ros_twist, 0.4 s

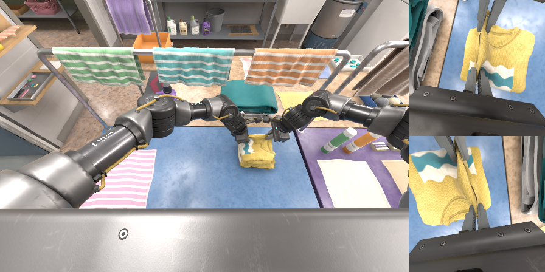R 524 -320 968, 17 17 -97, 98 -1 17, 7. L 519 -211 970, 15 -47 -87, -98 1 -18, 7. Base. Head 0 58. Camera 119 -1 1626, 53 0 -85, 0 -100 0

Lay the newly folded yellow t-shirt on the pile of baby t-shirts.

right_twist: {linear: {x: 0.032, y: -0.001, z: -0.007}, angular: {x: 0.00, y: -0.02, z: 0.00}}
right_gripper: {position: 0.006}
left_twist: {linear: {x: 0.033, y: 0.002, z: -0.006}, angular: {x: -0.04, y: -0.05, z: -0.02}}
left_gripper: {position: 0.006}
cmd_vel: {linear: {x: 0.000, y: 0.000}, angular: {z: 0.000}}
head: {pan: 0.00, tilt: 0.00}
